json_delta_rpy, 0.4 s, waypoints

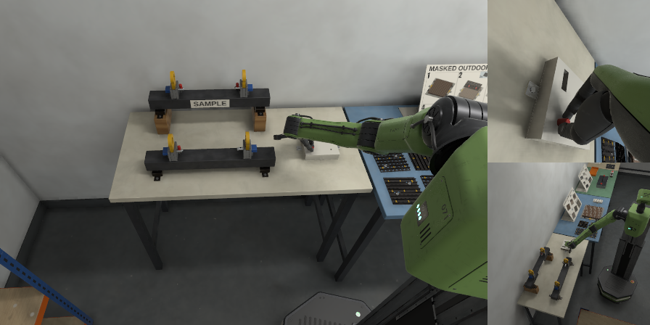R 270 -599 50, -47 6 -88, -9 -100 -2, 0, tips 15 35 124, 16 56 126, 7 44 63, -10 42 56. Base. Camera 378 323 1006, 12 -63 -77, -98 -20 2

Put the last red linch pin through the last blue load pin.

{"arm": {"position": {"x": 6.9, "y": -5.0, "z": 43.0}, "rotation": {"roll": -1.6, "pitch": 2.5, "yaw": 1.6}, "thumb": {"thumb_x": 1.8, "thumb_y": 16.8, "thumb_z": -6.0}, "index": {"index_x": 3.0, "index_y": -17.9, "index_z": -7.1}, "middle": {"middle_x": -0.1, "middle_y": -0.1, "middle_z": -0.6}, "ring": {"ring_x": 0.0, "ring_y": 0.2, "ring_z": -0.1}}}
